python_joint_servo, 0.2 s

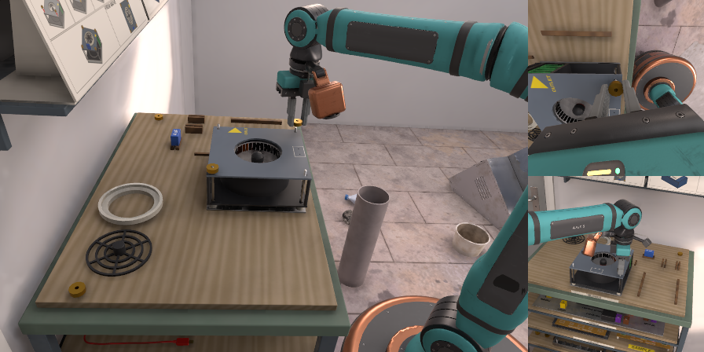R joints 34 -7 102 0 86 -145, 489 -292 142, -1 1 -100, -93 -36 0, 24. Camera 528 585 560, 3 -83 -56, -99 -8 7
arm.servo_j([0.600, -0.130, 1.779, 0.002, 1.500, -2.534])
arm.gripper.move(0.024)

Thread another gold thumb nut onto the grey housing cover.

arm.servo_j([0.599, -0.130, 1.790, 0.002, 1.488, -2.533])
arm.gripper.move(0.018)
